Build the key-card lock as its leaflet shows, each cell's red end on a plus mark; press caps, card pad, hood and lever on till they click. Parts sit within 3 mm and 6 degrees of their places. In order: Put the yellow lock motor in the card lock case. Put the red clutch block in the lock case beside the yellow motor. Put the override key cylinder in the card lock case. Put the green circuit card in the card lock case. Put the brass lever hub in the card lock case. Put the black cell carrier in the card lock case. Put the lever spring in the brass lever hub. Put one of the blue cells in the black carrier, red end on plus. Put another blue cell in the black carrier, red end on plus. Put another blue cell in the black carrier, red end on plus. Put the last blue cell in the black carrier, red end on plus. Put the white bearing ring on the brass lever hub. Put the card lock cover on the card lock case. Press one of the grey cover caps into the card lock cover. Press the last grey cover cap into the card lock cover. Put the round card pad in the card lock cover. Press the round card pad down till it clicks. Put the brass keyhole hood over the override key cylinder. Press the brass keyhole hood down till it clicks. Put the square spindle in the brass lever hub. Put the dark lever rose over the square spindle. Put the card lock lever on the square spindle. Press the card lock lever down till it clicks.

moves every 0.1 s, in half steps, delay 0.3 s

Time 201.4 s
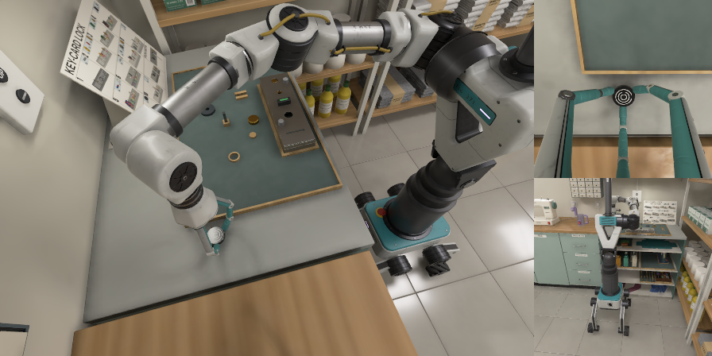C557 R464650306500600500596500473038t500475699i524513699m479512699e510578383

hold
hold
hold
R504478501
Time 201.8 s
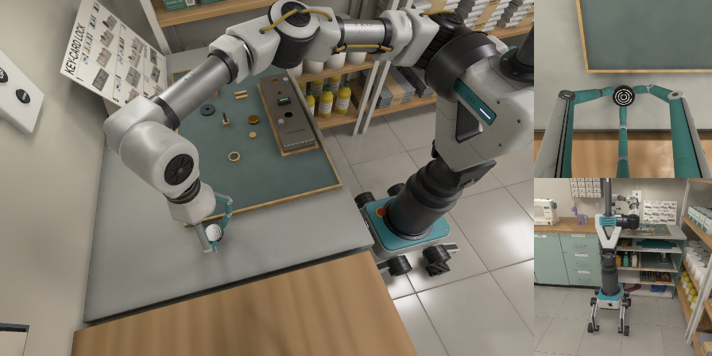C557 R464646306500600500596500473038t500475699i524513699m479512699e510576383

R507458507e506482500
R514436523e507462521
R527426544
R540432568
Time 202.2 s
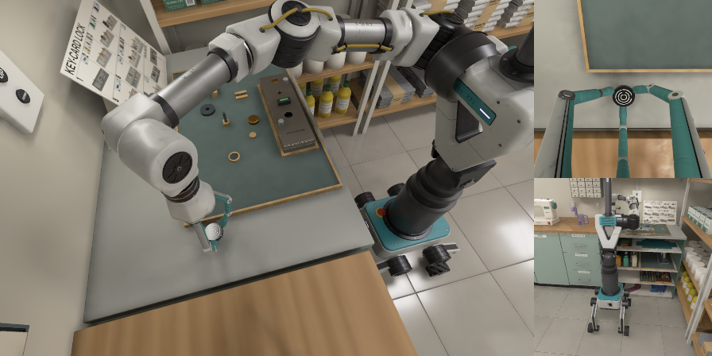C557 R464644306500600500596500473038t500475699i524513699m479512699e511576383

R550446586
R557466599
R560478604
R563490607
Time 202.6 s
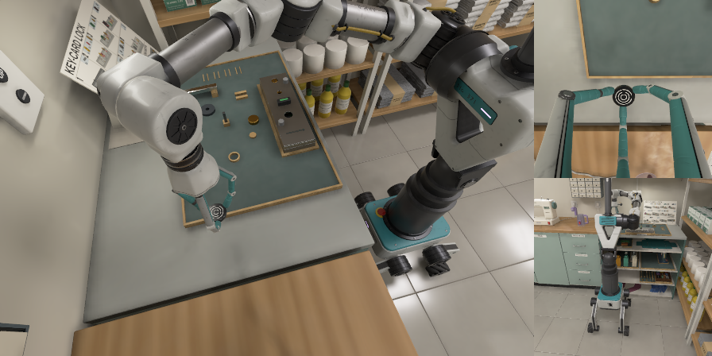C557 R468632315499600500596501473038t500475699i524513699m479512699e511567391

R565494608501500496500
R565498611
R563498610
R563498610
